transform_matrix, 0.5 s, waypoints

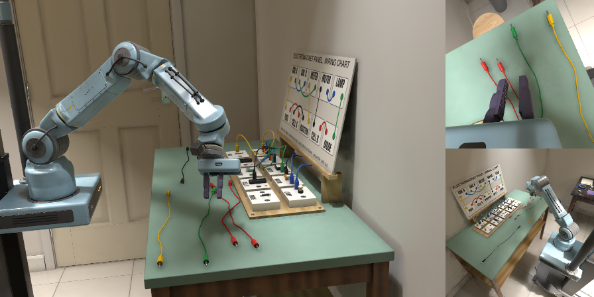R 543 -411 913, -14 -57 -81, -97 23 1, 20. Base. Camera 468 -1476 1304, 11 96 -25, 99 -12 -6
matrix: -0.181 -0.973 -0.145 0.543 -0.787 0.232 -0.572 -0.411 0.590 0.010 -0.807 0.913; gripper: 0.020
base: 0.000 0.000 0.000

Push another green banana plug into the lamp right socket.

matrix: -0.041 -0.998 -0.054 0.509 -0.626 0.067 -0.777 -0.511 0.779 0.002 -0.628 0.860
